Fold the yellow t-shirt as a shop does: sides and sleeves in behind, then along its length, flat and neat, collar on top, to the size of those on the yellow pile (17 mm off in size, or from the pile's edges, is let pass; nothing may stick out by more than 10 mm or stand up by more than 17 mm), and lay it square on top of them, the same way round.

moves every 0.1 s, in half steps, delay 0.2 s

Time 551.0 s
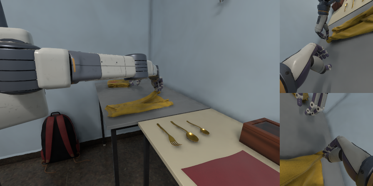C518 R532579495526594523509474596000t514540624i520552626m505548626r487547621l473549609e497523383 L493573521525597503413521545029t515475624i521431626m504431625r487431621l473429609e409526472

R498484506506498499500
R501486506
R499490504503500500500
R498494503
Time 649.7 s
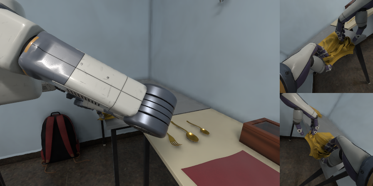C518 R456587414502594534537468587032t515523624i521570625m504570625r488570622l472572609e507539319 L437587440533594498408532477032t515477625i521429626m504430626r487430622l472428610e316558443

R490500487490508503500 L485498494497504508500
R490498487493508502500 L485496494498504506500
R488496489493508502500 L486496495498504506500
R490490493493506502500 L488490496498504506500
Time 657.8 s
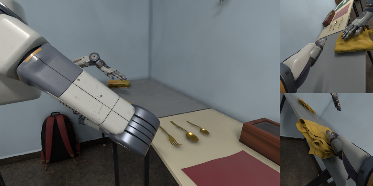C518 R464602422521588543538452579030t556604575i527643597m504653602r483645598l460622585e498552320 L456565483525597493417525550029t556396574i527357597m504347602r483358601l461379588e348540480

R486510499e492510504
R488510499e492508504
R490510500e493506502
R493510500e493506502
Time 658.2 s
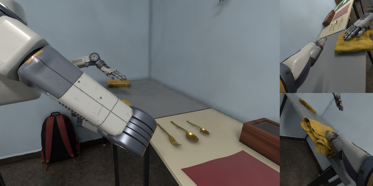C518 R461605422521588543538452579030t556604575i527643597m504653602r483645598l460622585e496554322 L456565483525597493417525550029t556396574i527357597m504347602r483358601l461379588e348540480

R496508499e496504502
R497506500
R497504500500500500500
Rm500500499r500499500
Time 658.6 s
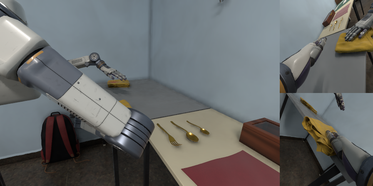C518 R460607422521588543538452579030t556604575i527643597m504653602r483645597l460622585e495555322 L456565483525597493417525550029t556396574i527357597m504347602r483358601l461379588e348540480

hold
hold
hold
Rm500500501l500501500
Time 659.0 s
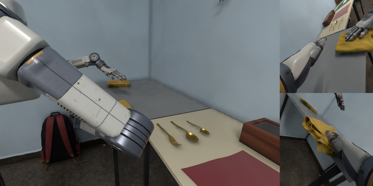C518 R459607422521588543538452579030t556604575i527643597m504654601r482645597l460623585e495555322 L456565483525597493417525550029t556396574i527357597m504347602r483358601l461379588e348540480

R500496500t500500499
R503484500l500500501
R504474501r500500501l500499501
R506468502l500501499
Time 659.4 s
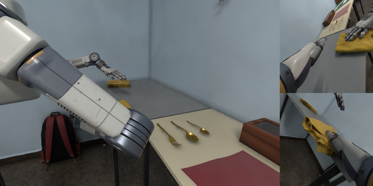C518 R459606422521588543538452579030t555604574i527643597m504654601r482645597l460624584e495555322 L456565483525597493417525550029t556396574i527357597m504347602r483358601l461379588e348540480

R509464502t500500501
R514464501l500501498e518478499
R519464502l500501499e520476500
R523466503e518476496
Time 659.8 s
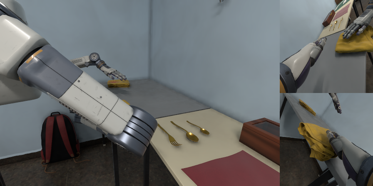C518 R462598422521588543538452579030t556604574i527643597m504654602r483645598l460624584e498552322 L456565483525597493417525550029t556396574i527357597m504347602r483358601l461379588e348540480

R529468502l500499501e519476492
R532472501l500499500e520474490
R533476503
R535478504l499500500
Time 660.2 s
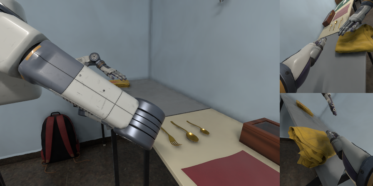C518 R467592423521588543538452579030t555604575i527643597m504654602r483645598l460623585e502546320 L456565483525597493417525550029t556396574i527357597m504347602r483358601l461379588e348540480

R535482504l500500501
R533488503
R524492501
hold
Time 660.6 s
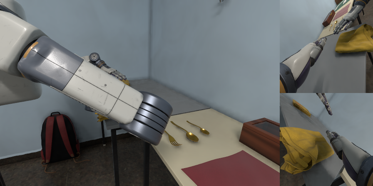C518 R474588423521588543538452579030t555604575i527643597m504654602r483645598l460623585e505543318 L456565483525597493417525550029t556396574i527357597m504347602r483358601l461379588e348540480

hold
Rl500500499
hold
Rl500500499
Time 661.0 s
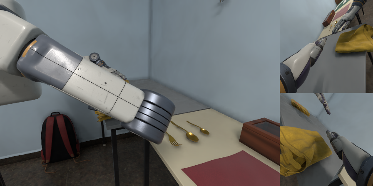C518 R476587423521588543538452579030t555604575i527643597m504654602r483645598l460623585e506541317 L456565483525597493417525550029t556396574i527357597m504347602r483358601l461379588e348540480

hold
R497502500500496500500l500500501 L506502495500504500500
R496502499500494500500 L513504490498506499500
R495502496500492500500 L515506486497508498500
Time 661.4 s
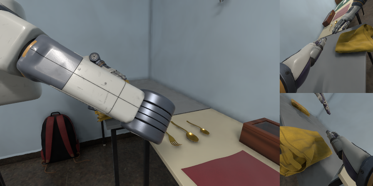C518 R476587423521588543538452579030t555604575i527643597m504654602r483645598l460623584e506541317 L456565483525597493417525550029t556396574i527357597m504347602r483358601l461379588e348540480

R492502497500490500500 L516506485496510499500
R491504498500488500500l500501499e506488495 L520508483494512498500
R492504497500488500500e508486493 L522512481495512496500
R491504496500486500500 L523514480495512496500
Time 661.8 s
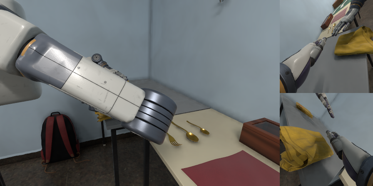C518 R474588423518588545531452582030t555604575i527643597m504654602r483645598l460623585e506539315 L460566479525596488422528556029t556396574i527357597m504347602r483358601l461379588e354543480

R489504494500486500500l500501499 L524514478495512496500
R489504494500486500500 L524516475494514498500
R490506497500484500500 L524520475494514498500
R490506497500484500500 L524522475494514495500
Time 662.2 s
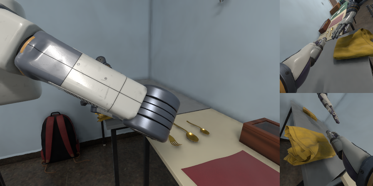C518 R472589422513588546523452585030t555604575i527643597m504654602r483645598l460624584e507537313 L465570474526595481428532562029t556396574i527357597m504347602r483358601l461379588e361546478

R488504496502484501500 L525524474494514495500
R488504496502484501500 L525526474494516495500
R489504494500484500500 L525528474494516498500
R491504496500484500500 L523530473494514498500
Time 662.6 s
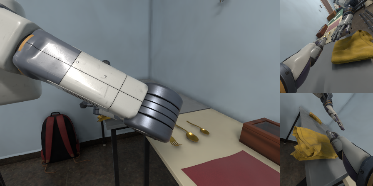C518 R469590421508587548514452586030t555604575i527643597m504654602r483645598l460624584e508536312 L470574469527593475436537567029t556396574i527357597m504347602r483358601l461379588e366549476

R490506497499486502500 L522530471494514495500
R490506497499486502500e506488502 L521530476494514495500
R488504496500486500500e506488502 L521532476494514498500
R491502496500486500500 L520534477496512499500
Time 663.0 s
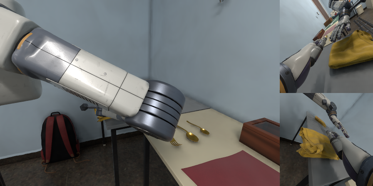C518 R466591420502588548502452588030t555604575i527643597m504654602r483645598l460624584e509534310 L475581462526591467446542573029t556396574i527357597m504347602r483358601l461379588e376553472

R491504496500486500500 L517534475495512496500
R491504498500488500500 L514530478495510496500
R491504498500490500500 L514528481497510498500
R493502500500490500500 L512524484497508498500
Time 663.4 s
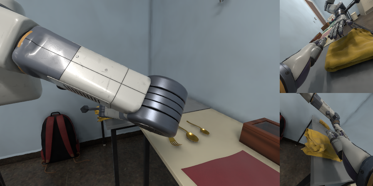C518 R464592420497588548494452587030t555604575i527643597m504654602r483645598l460624584e510532310 L479588457524589461453546575029t556396574i527357597m504347602r483358601l461379588e383555468

R496504499500492500500 L511524486497508498500
R498518499 L506528492
R498532499 L502532497
R497536500 L498536499
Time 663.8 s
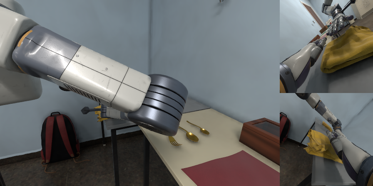C518 R463594419495588548489452587030t555604575i527643597m504654602r483645598l460624584e509533310 L481594454523588458458548577029t556396574i527357597m504347602r483358601l461379588e388556465

R497534500 L500534500
R496532499 L500532500
R496528499 L500528500
R496524499 L500522500
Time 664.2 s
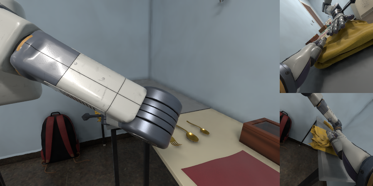C518 R462600419495588548489452587030t555604575i527643597m504654602r483645598l460624584e507538309 L481600454523588458458548577029t556396574i527357597m504347602r483358601l461379588e390557464

R497520500 L500518500
R497518500 L500516500
R496514499 L500516500
R497510500e498504503 L500512500
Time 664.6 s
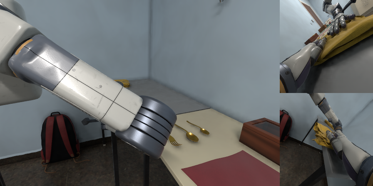C518 R462605419495588548489452587030t555604575i527643597m504654602r483645598l460624584e504542309 L481605454523588458458548577030t556396574i527356597m504347602r483358601l461379588e391558462

R500508500 L500508500
R500508500 L500508500
R500508500 L500508500
Li500501501
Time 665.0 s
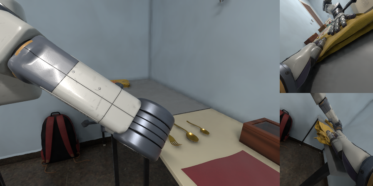C518 R461607419495588548489452587030t555604575i527643597m504654602r482645598l460625583e503544309 L481607454523588458458548577030t556396574i527356596m504347602r483358601l461379588e392558462

Rt501500500l500499500 L500506500
Lt500500501
Rm500499500l500498501
Rt499500500l500498502 Li499502501
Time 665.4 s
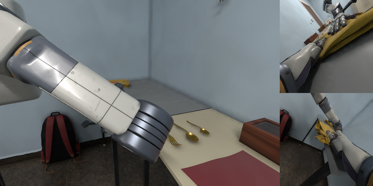C518 R461608419495588548489452587030t556604574i527643596m504654602r482645598l460624584e503544309 L481607454523588458458548577029t556396574i527356596m504347602r483358601l461379588e392558461

Rt501499500 Lt498500501
Rt501499500l500498503 Lt497499501
Rr500500499 Lt500500501i500501502
Li500502503
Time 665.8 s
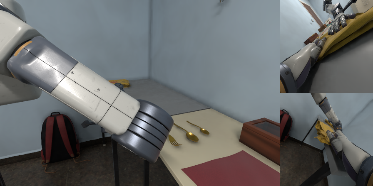C518 R461608419495588548489452587029t555604574i527643596m504653602r482645598l460622585e503544309 L481607454523588458458548577029t555396574i526357596m504347602r483358601l461379588e392558461

Lt499500500i500501502
Rt501500501i501500501 Lt501500500
Rr500500501
Rl501500500
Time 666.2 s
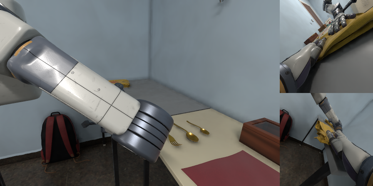C518 R461608419495588548489452587030t556604574i527644596m504653602r482645597l460622586e503544309 L481607454523588458458548577029t555396574i527357597m504347602r483358601l461379588e392558461

Rl500501500
hold
Rt499500501
Ri499500500 Lt500501501
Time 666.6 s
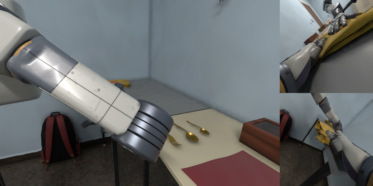C518 R461608419495587548489452587030t557604574i527644597m504653602r482645597l460623585e503544309 L481607454523588458458548577029t556396574i527356597m504347602r483358601l461379588e392558461

hold
Rt501500500l500499500
Li500501502
hold
Rt499500501 Li500502502
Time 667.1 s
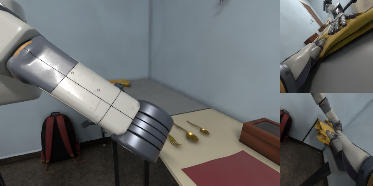C518 R461608419495587548489452587030t557603574i526644597m504653602r482645597l460623585e503545309 L481607454523588458458548577029t555396574i527356597m504347602r483358601l461379588e392558461

Rt498500501 Lt501500500i500501501
hold
Rt500499500i500499501 Li500501501
Rt499500500 Ll500501501
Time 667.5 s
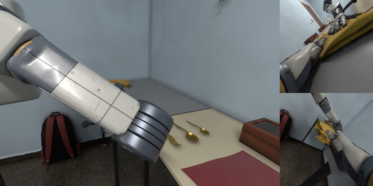C518 R461608419495587548489452587030t556604575i526644597m504653602r482645597l460623585e503544309 L481607454523588458458548577029t556396574i527356597m504347602r483358601l461379588e392558461

Ri501499500 Li500502502l499498497
hold
Rr500499500 Lt500501501
hold
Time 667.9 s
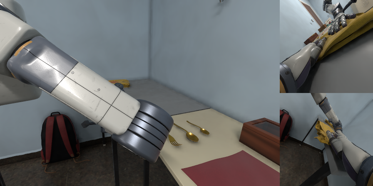C518 R461608419495588548489452587029t555604574i527643597m504653602r482645597l460623585e503544309 L481607454523588458458548577029t556396574i527357597m504347602r483358601l461380589e392558461

Rl501500501 Li499502501
hold
Li499501501
Ri500500501
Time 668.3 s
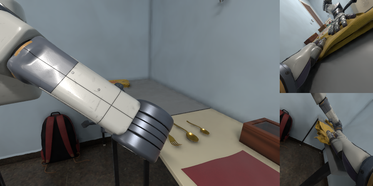C518 R461608419495588548489452587029t555604574i527643597m504653602r482644597l460623585e503544309 L481607454523588458458548577029t555396574i527357597m504347602r483358601l460379588e392558461

Rt501500500 Li500501502
Ri499500501
Rl500500501 Lt501500500
Li500501501
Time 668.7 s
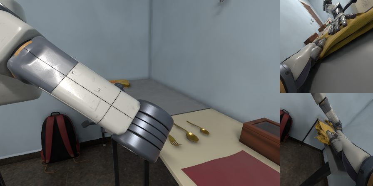C518 R461608419495588548489452587030t556604574i527644597m504653602r482644597l461623585e503544309 L481607454523588458458548577029t555396575i527357597m504347602r483358601l460379588e392558461

R502500501 L499500502
R501486498l499499500 L499482504
R502470497l499499500 L497460508500498500500e481492518
R505460494500502500500r500501500l499499500 L493444512
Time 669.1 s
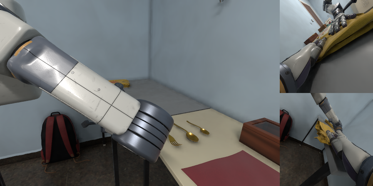C518 R461607419495588548489452587030t556604574i526643597m504653602r482644597l461622587e503544309 L481606454523588458458548577029t556396574i527357597m504347602r483358601l460379588e392558462

R506458489i500500499l500502497 L491438516500498500500i500499499
R510456487500502500500 L488438519500498500500t499500500
R514458485499502502500 L485440524500498500500
R518462483499502502500e516460485 L478442526500498500500
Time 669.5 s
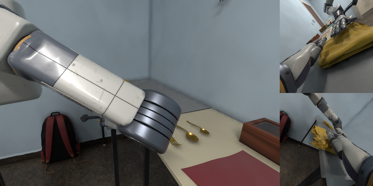C518 R463598417495587548490452587029t556604574i526643597m504653602r482645597l461620589e507537307 L479593457524588459456548576029t556396574i527357597m504347602r483358601l460379588e386555467

R522464484500504500500 L472446527498496499500l500501501
R528468486 L466452525l500498497
R531474486500502500500 L463458522500498500500
R536476492500502500500 L461464518500498500500
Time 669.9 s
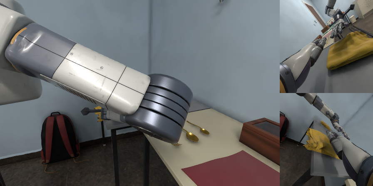C518 R467590414496588548492452587029t556604574i526643596m504653602r482645597l461620589e509531304 L474583462525588459455548575029t555396574i527357597m504347602r483358601l461380589e381553470

R538482496500504500500 L459474511499496502500
R540488503 L456484505e449494511
R538492509500504500500 L456492499500498500500
R540496517 L457500490500498500500
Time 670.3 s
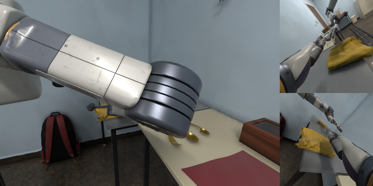C518 R474586413497588548494452587029t556604574i526643596m504653602r482645597l461620589e511525299 L466576465526588460453548574029t555396574i527357597m504347602r483358601l461379588e372552473

R537502521500504500500 L462506484500496500500
R532504524 L467514477
R528508529500502500500 L471522473497498500500
R523512533500504500500 L477528470497496500500
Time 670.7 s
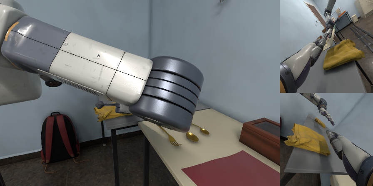C518 R483586416498588548496452588029t556604574i526643596m504653602r482645597l461620589e511523300 L457576463527588461451547573029t555396574i527357597m504347602r483358601l461379588e361552474

R517514533 L483532467500496500500
R513516532500504500500e502508534 L488536466
R510518530 L491538468500498500500
R505520526500502500500 L496538472
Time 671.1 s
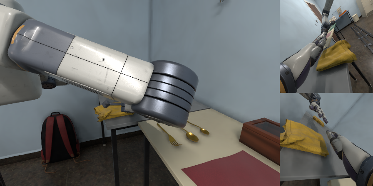C518 R487588424499588548499452588029t556604574i526643596m504653602r482645597l461620589e512525308 L452583455528588461450548572029t555396574i527357597m504347602r483358601l461379588e352555470

R502522521500504500500 L500536477500498500500
R500520517 L502536481500496500500
R500520513 L501534486
R498518509500502500500 L503532490
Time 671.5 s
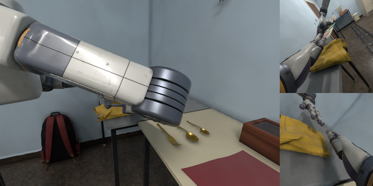C518 R488592429500588548500452588029t556604574i526643596m504653602r482645597l461620589e511528312 L452590450528588461448548571029t555396574i527357597m504347602r483358601l461379588e351557467

R499520504 L502528494
R499526502 L501530496500498500500l500501501
R500534500 L498534499l499498497
R499534502 L500532500
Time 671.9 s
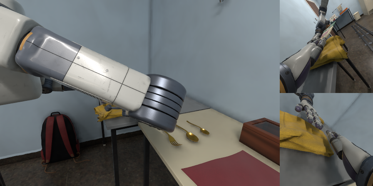C518 R488598430500588548501452588029t556604574i526643596m504653602r482645597l461620589e509534313 L452598449529588462447548570029t555396574i527357597m504347602r483358601l461379588e351560464

R500530503 L501528498
R499524502 L501524498
R500520500 L500520500
R499516502 L501516498
